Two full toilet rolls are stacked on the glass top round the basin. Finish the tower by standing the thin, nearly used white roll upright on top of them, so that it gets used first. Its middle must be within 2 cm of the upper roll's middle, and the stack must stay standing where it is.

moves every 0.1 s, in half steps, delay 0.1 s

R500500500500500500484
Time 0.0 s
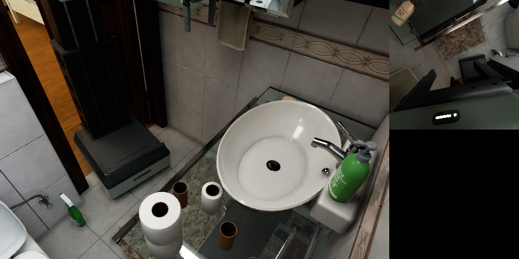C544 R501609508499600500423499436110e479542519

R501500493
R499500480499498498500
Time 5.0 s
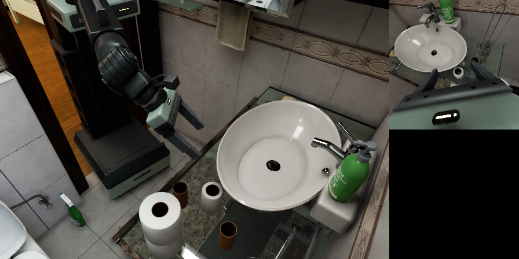C544 R500626366564577493490500401094e448573394

R500550500e500544500
R500552500e502544499
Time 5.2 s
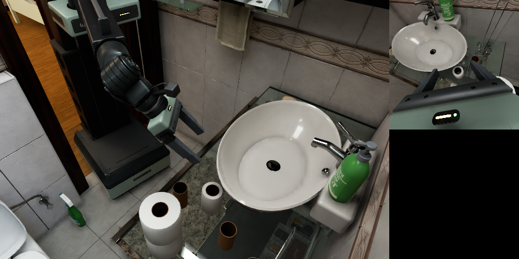C544 R500631366564577493490500401094e448578394

R500552500e502544499
R500552500e502544499
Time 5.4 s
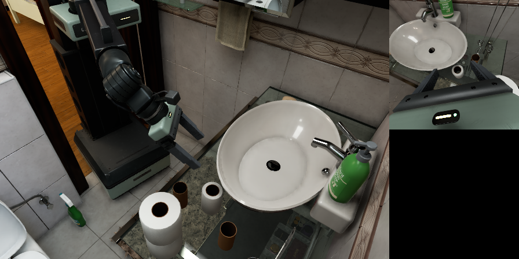C544 R500637366564577494490500401094e449586394

R498550501e500544500
R498550501e500544500
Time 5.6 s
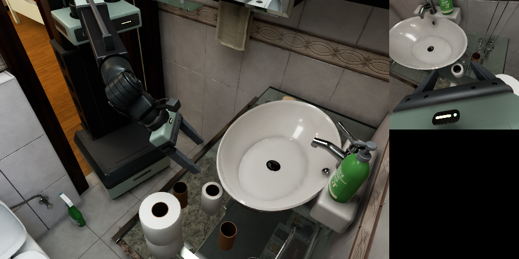C544 R500642366564577494490500401094e449591394

R500550500e500544500
R500548500e502544499
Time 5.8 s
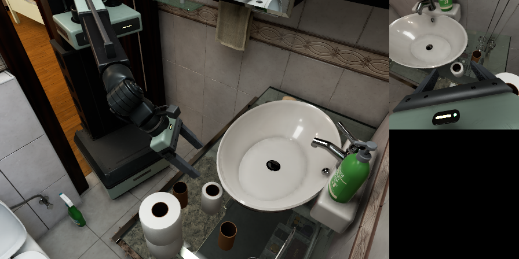C544 R500646366564577493490500401094e448593394

R500544500e497544499
R500536500e494542501
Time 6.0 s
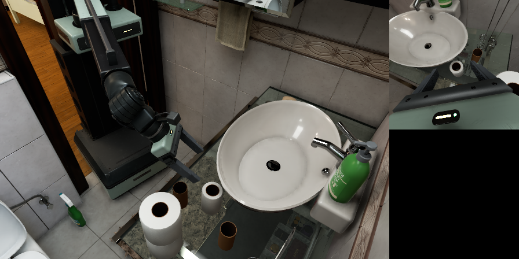C544 R500651366564576493490500401094e448598394

R500524500e497528499
R500512500e500514500
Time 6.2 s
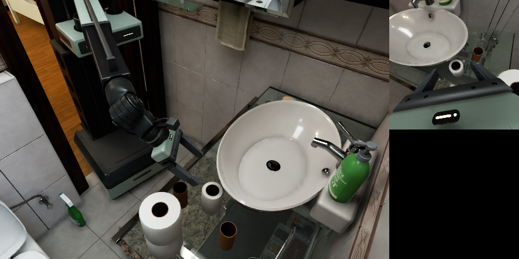C544 R500655366565575493490500401094e448604394

hold
hold
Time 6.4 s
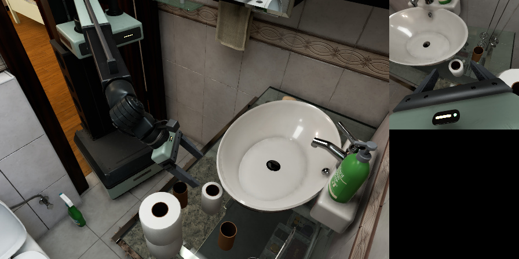C544 R500655366565575493490500401094e448605394

hold
hold
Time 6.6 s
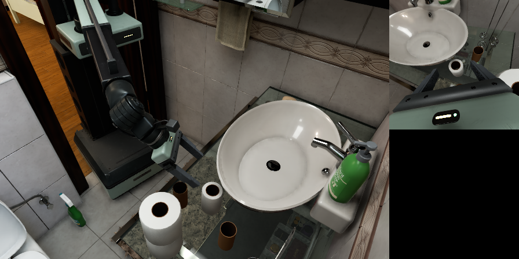C544 R500655366565575493490500401094e448605394

R500502500
R500510500e500512500
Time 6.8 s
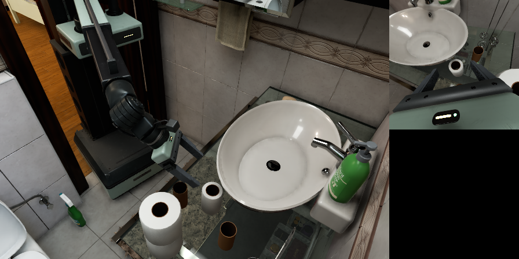C544 R500656366565576493490500401094e448605394

R500524500e500524500
R500538500e500536500
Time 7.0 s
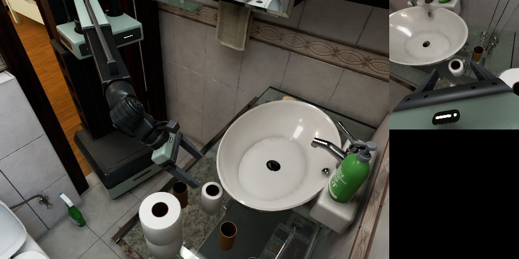C544 R500658366565576493490500401094e448607394

R500550500e504544500
R500558500e508544498
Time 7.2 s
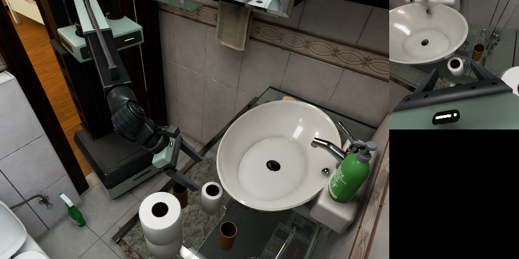C544 R500663366565576493490500401094e448612394

R500556500e506544499
R500554500e504544498
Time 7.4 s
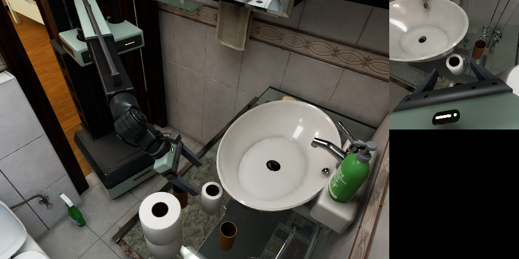C544 R500667366564577493490500401094e448615394

R498550501e500544500
R500550500e500544500
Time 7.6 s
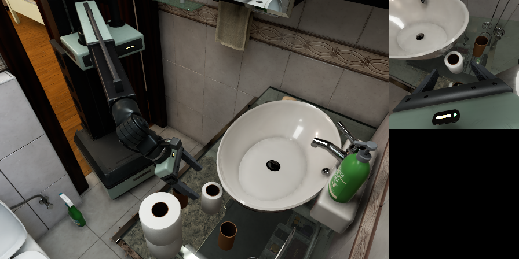C544 R500674366564577494490500401094e449622394

R500550500e502544499
R500550500e502544499
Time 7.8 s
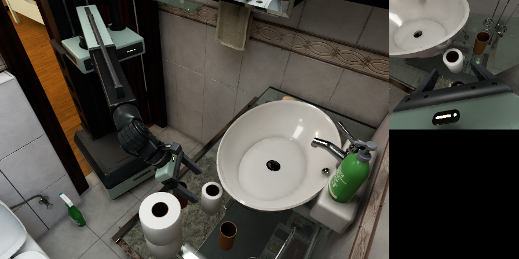C544 R500679366564577494490500401094e449627394

R500550500e500544500
R500550500e500544500
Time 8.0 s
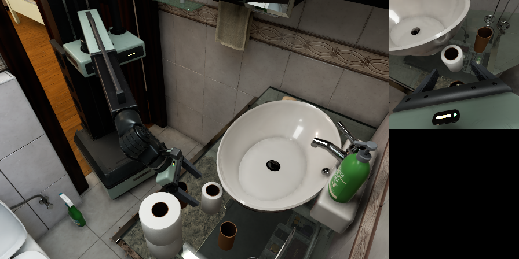C544 R500683366564577493490500401094e449632394

R500548500e500544500
R498540501e494544501
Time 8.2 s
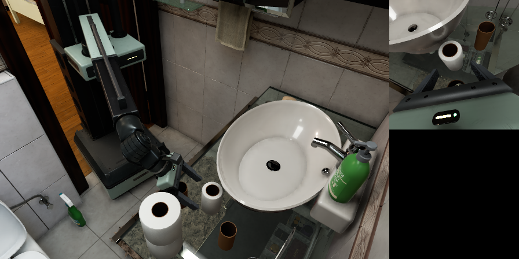C544 R500687366564577494490500401094e449635394

R498526501e494532501
hold
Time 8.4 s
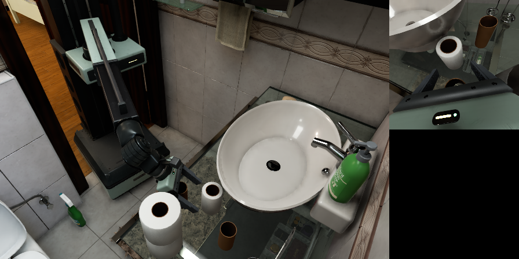C544 R500692366565576493490500401094e448641394

hold
hold
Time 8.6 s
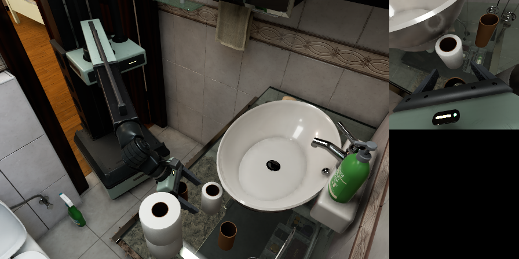C544 R500692366565575493490500401094e448641394

hold
R502500499500500500497
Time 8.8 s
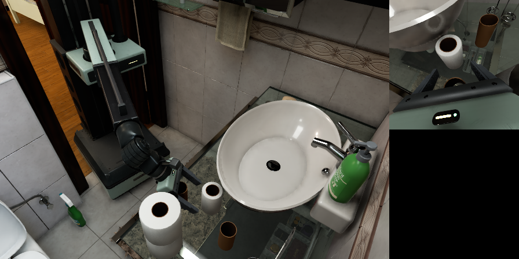C544 R500692366565575493490500401094e448641394

R513500498
R525500497
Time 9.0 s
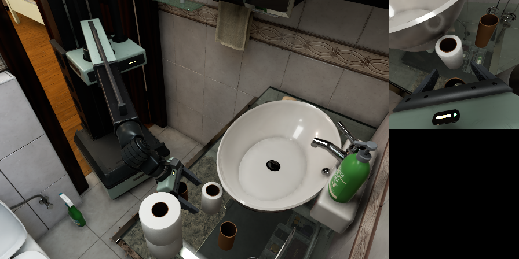C544 R501692366565576493490500401094e449641394

R540500496
R550500493
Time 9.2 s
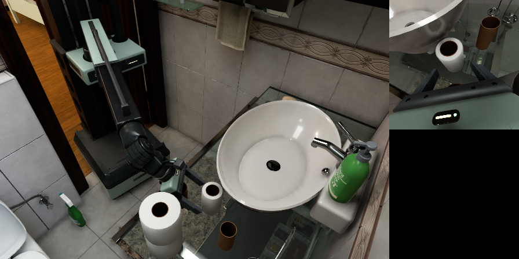C544 R505692366565576494490500401091e452641393

R548500494500500500497
R538500497
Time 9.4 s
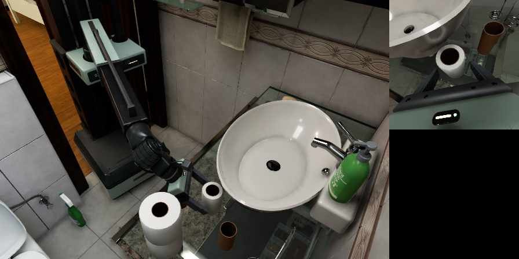C544 R511692365565576494490500401088e457641392

R526500498500500500497
R515500499
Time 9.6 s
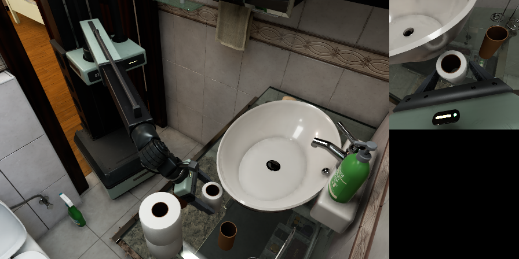C544 R514692365565576494490500401085e460641391

R508498498500500500497
hold
